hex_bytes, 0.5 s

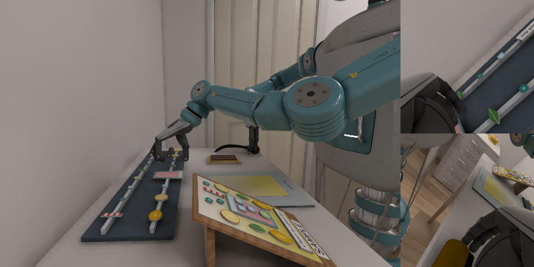R 211 200 858, 0 100 0, -10 0 -99, 61, tips 15 4 124, 21 80 126, 4 80 125. L -88 195 607, 0 100 0, 100 0 3, 18, tips 17 -23 106, 17 -70 108, 6 -44 74. Base. Camera 234, 0 17 99, 100 1 0

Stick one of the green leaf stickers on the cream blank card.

7FD7FA6848008008002C07FE7CB80080089E8008008928018D77E084E800800800CF0800800800800800800800800800800800800
